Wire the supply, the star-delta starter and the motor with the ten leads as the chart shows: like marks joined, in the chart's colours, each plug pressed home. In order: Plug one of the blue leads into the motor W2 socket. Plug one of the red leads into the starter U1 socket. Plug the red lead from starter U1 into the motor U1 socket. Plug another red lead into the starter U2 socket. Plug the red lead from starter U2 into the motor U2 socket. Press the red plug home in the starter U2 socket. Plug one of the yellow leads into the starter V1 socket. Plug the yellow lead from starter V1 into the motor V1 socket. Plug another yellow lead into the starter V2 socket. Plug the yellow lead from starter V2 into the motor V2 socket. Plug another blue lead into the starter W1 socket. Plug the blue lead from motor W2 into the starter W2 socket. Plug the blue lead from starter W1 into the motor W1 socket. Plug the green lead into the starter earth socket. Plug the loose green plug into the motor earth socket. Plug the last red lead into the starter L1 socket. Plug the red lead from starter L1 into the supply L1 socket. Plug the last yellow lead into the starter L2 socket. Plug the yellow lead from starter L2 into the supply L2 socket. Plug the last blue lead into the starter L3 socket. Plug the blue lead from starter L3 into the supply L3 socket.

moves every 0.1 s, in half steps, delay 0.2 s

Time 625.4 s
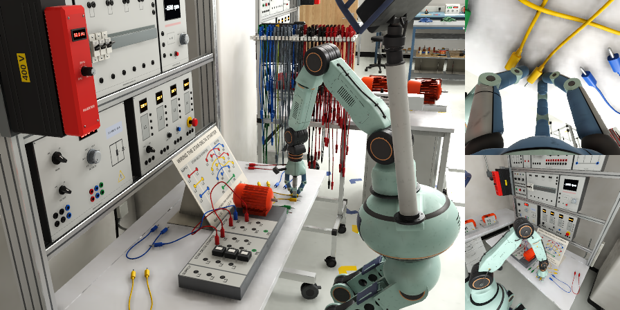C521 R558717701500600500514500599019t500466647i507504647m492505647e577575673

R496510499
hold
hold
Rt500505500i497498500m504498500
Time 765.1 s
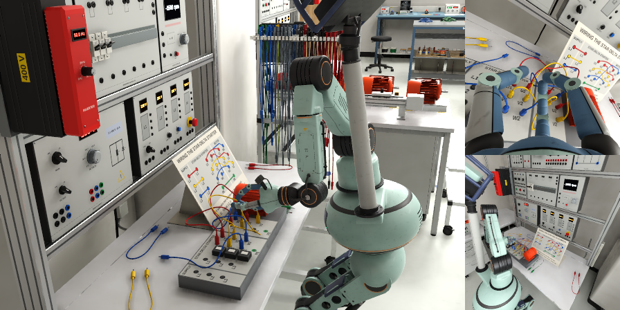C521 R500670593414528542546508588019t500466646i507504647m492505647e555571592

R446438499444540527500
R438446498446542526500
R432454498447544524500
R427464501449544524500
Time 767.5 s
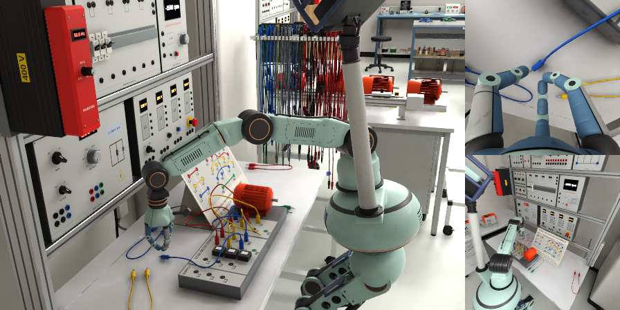C521 R437706583500600501462501407019t500466646i507504647m492505647e514616612

hold
hold
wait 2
R507520496500512500500
R513538491500522500500
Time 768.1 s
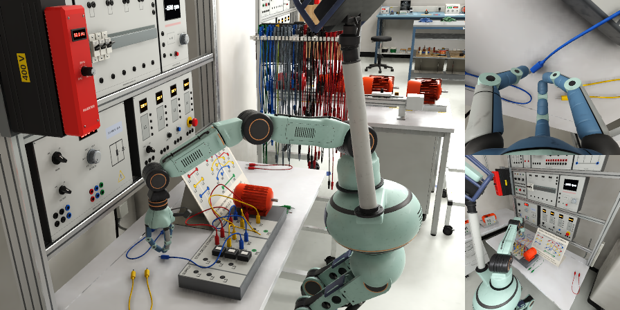C521 R438707583500600500462500407019t500466646i507504647m492505647e514616612

R509538492500516500500
R503530497
R500522500
R499512502
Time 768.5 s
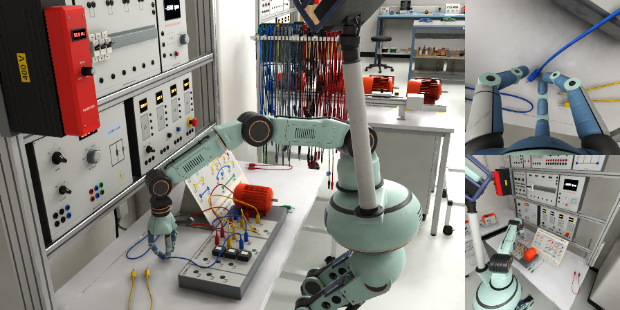C521 R439714581500600500453500412019t500466646i507504647m492505647e514619611

R500504500
hold
hold
hold
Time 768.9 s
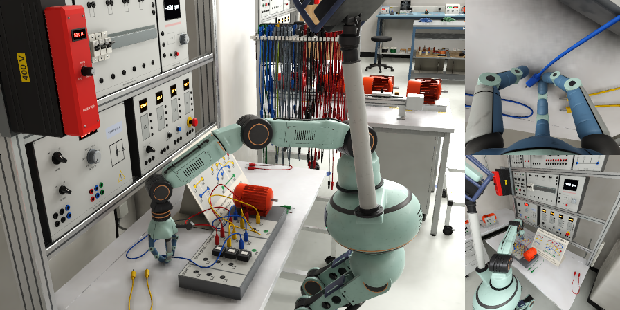C521 R439716582500600500453500412019t500466646i507504647m492505647e513620611

Rt500504500i496498500m505497500
hold
Rt500504501
Rt500504500
Rt500505500
Rt500506500
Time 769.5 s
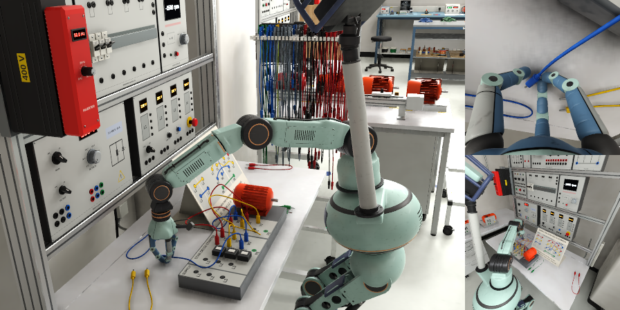C521 R439716582500600500453500412014t500470647i507503648m493503648e513620611

Rt500505500
Rt500505500
Rt500502499i495499498m505498497
Rt500503498i493497496m508496495
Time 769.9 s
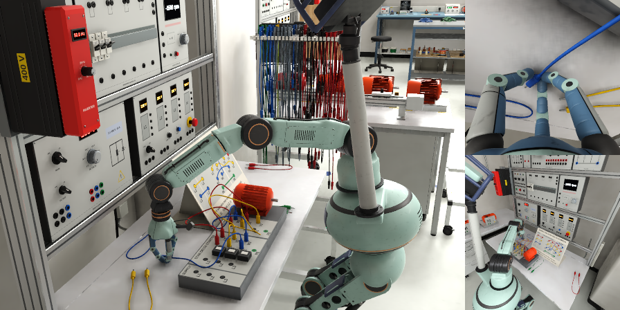C521 R439716582500600500453500412010t500476647i507503648m493503648e513620611

R500506500
R500510500t500504499i492497496m508496496
R500510500
R500510500
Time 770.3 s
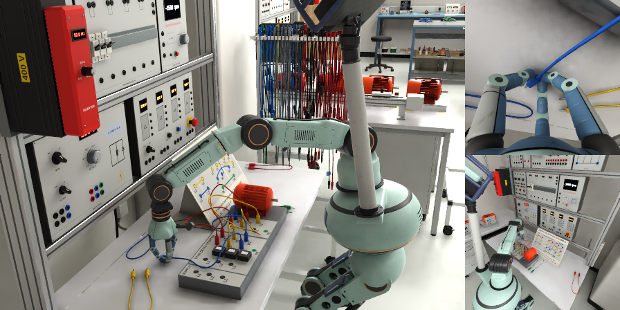C521 R439717581500600500453500412008t500477646i506502647m494503648e513620611

R500514500t500503499
R500516500
hold
R501516502
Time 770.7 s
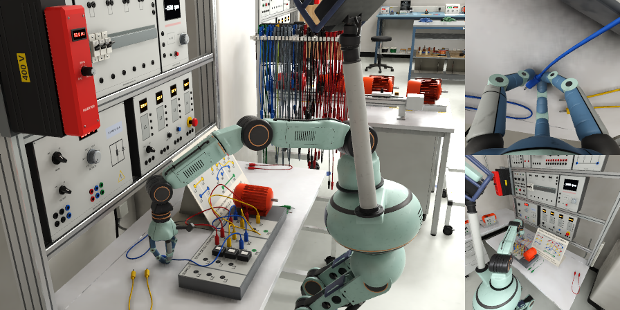C521 R439717581500600500453500412007t500477646i506501647m495502647e513621611

hold
hold
R502514501t500507497i488496494m511495494
R502512501t500511496i483493491m516492491
Rt500512495i481492488m518491488
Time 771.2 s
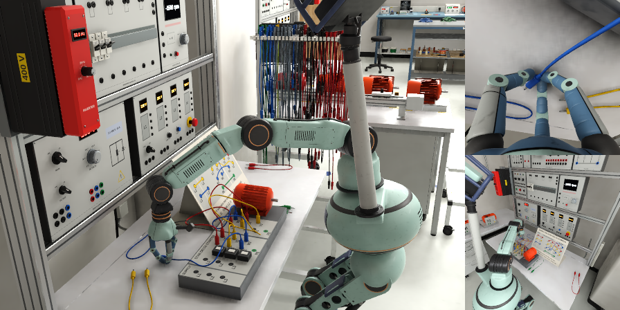C521 R439717581500600500453500412007t500477646i506501647m495502647e513621611

hold
R501508502
R501504502
R502500501m518490488
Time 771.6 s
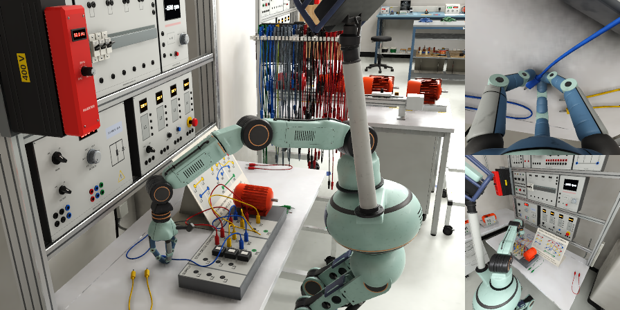C521 R439717581500600500453500412006t500479646i505500647m495502647e513621611

R502498501
R500490500t500509496i484494490m516492490
R500482500t500508497i486495492m514493492
R500476500
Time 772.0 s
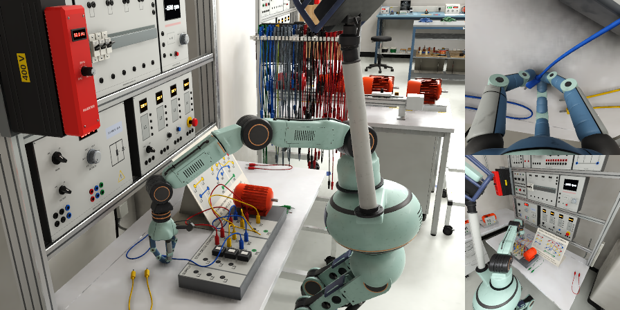C521 R440717582500600500453500412006t500478646i505500647m495502647e513620611

R500470500
R500468500
R500470500
R500482500
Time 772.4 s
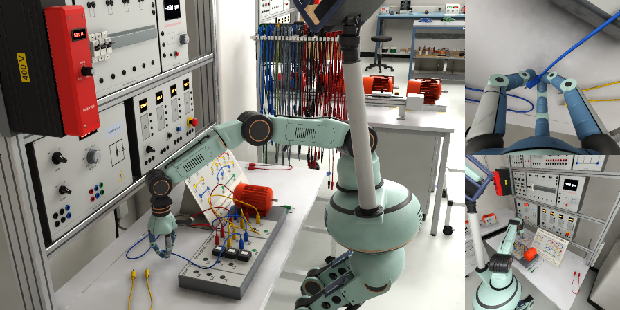C521 R440711582500600500453500412006t500478646i505501647m494502648e514617612

hold
hold
hold
R502482501498506501500t500511496i482492489m519490488
R504462501491514503500t500512495i481492488m520490487
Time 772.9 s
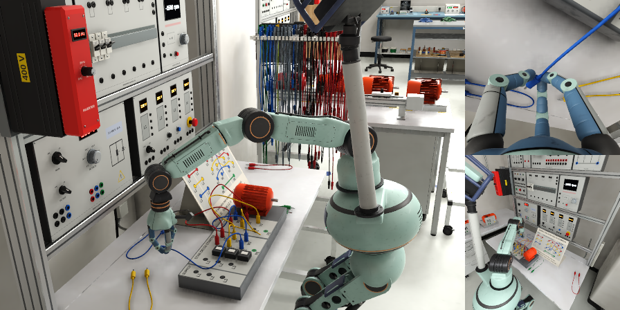C521 R439708582500600500453500412006t500478646i505501647m494502648e515614612

R508450507477532508500i481491487
R514448510464548508500t500512495m520489486
R516448511458556508500t500513494i480491486m521489485
R514450508458560508500t500515493i477490484m523488483
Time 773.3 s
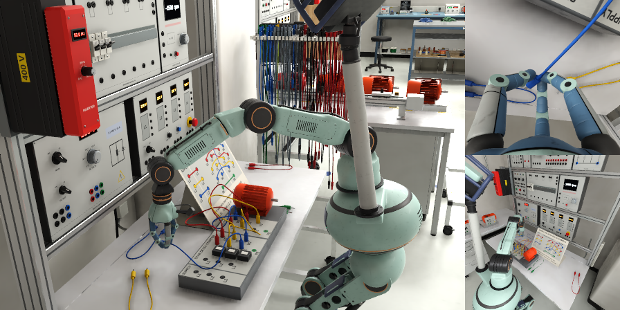C521 R441700582495599488438488422006t500479646i506500647m495502648e518599619

R514452508460560507500t500516493i476489482m525486481
R516452509463562506500t500514494i478490484m523488483
R519450508469564507500t500513495i479491486m521489485
R519448508474566509500t500512495i481492487m519489486
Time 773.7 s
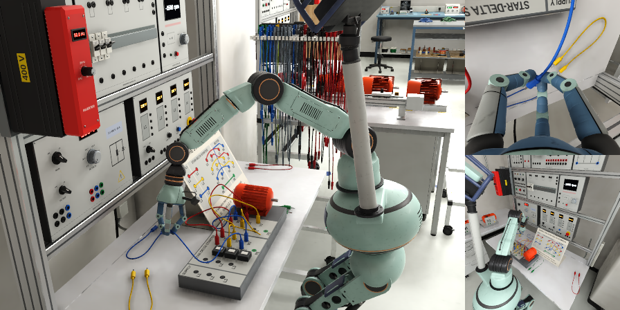C521 R443690583481592467415467458005t500479646i505500647m495502648e525586626

R523444507478568510500t500513494i479490485m522488484
R527442506480568513500t500515493i476489483m524487482
R534440504480566517500t500517492i474488481m526486480
R538440505480566519500
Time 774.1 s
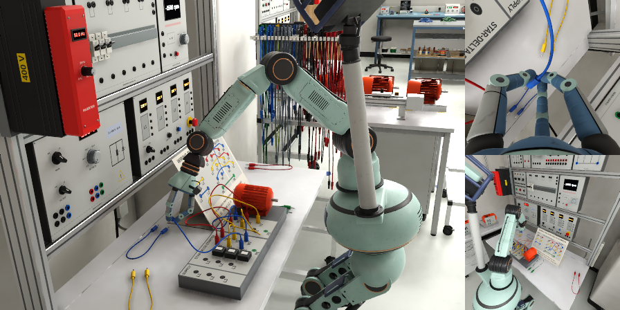C521 R447677585453581465412457518005t500479646i506500647m495502648e540568629

R543444509477566522500
R548448508474564524500
R551450505473564521500
R553458505476566518500
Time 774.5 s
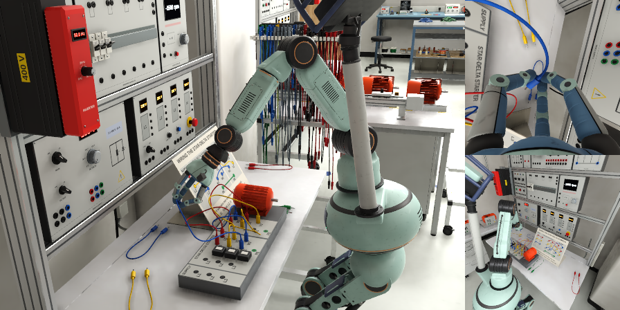C521 R454665587431570480435453560005t500479646i505500647m495502648e551560629

R553464503479568515500
R558470503483570514500
R561474504487572515500
R565478505491572516500
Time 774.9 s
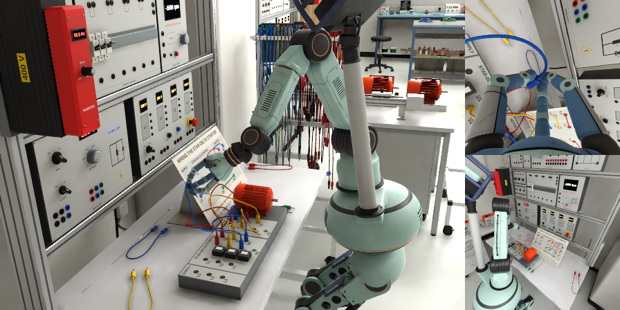C521 R467654590418556510486463592005t500479646i505500647m495502648e561555624

R569486508495570524500
R571496508504564530500
R573514513513554535500
R575532516517540534500
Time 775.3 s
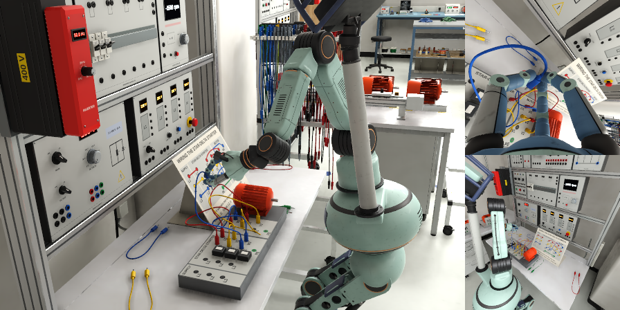C521 R480649593424548544533471590005t500479646i505500647m495502648e561557615

R574554518514522523500
R576572518
R573584520
R570588519
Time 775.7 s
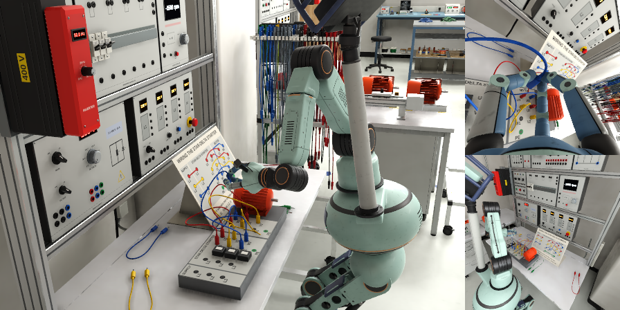C521 R497655598432527568564476573005t500479646i505500647m495502648e557566599

R561592518
R555596525
R536596534
R515592540
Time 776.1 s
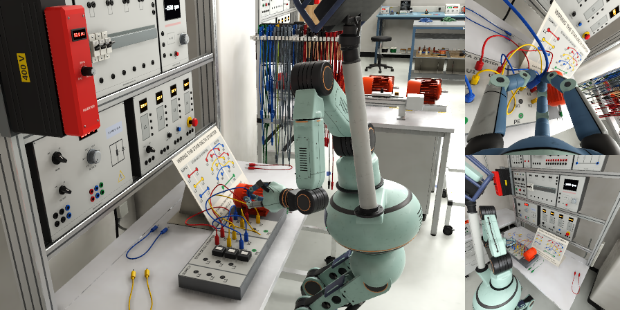C521 R514676603432525569564476573005t500479646i505500647m495502648e554580583

R495570536
R486542525
R490518514
R494506505t500512495i481492487m520489486
